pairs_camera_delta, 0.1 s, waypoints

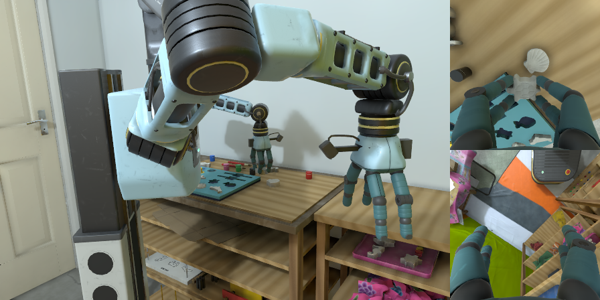R 247 105 572, 4 97 22, -4 -22 97, 112, tips 19 -66 131, 19 66 131, -19 66 131, -19 -66 131. L 145 72 1356, 6 97 23, 27 21 -94, 32, tips 18 24 130, 19 -25 131, -19 -24 131, -19 25 131. Base. Camera 452, -4 -97 -22

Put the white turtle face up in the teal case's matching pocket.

R: position x=+0 y=+0 z=+0 rotation rx=+0.1 ry=+0.0 rz=+0.0 index index_x=+0 index_y=+0 index_z=+0 middle middle_x=+0 middle_y=+0 middle_z=+0 ring ring_x=+0 ring_y=+0 ring_z=+0 | L: position x=-170 y=+5 z=+11 rotation rx=+0.5 ry=+20.1 rz=+5.3 grip=-14 thumb thumb_x=+0 thumb_y=-9 thumb_z=-2 index index_x=+0 index_y=+15 index_z=-5 middle middle_x=+0 middle_y=+14 middle_z=-4 ring ring_x=+0 ring_y=-16 ring_z=-5 | base forward=+0 left=+0 turn_left=+0.0
